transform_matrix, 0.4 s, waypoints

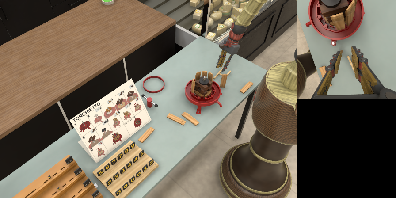R 439 -123 168, 15 21 -97, 81 -58 1, 30. Base. Camera 249 1228 1415, 31 -57 -76, -91 -42 -5
matrix: 0.561 0.813 0.155 0.439 0.786 -0.582 0.207 -0.123 0.258 0.005 -0.966 0.168; gripper: 0.030
base: 0.000 0.000 0.000

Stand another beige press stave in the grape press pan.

matrix: 0.870 0.489 0.058 0.419 0.488 -0.872 0.035 -0.113 0.068 -0.002 -0.998 0.160
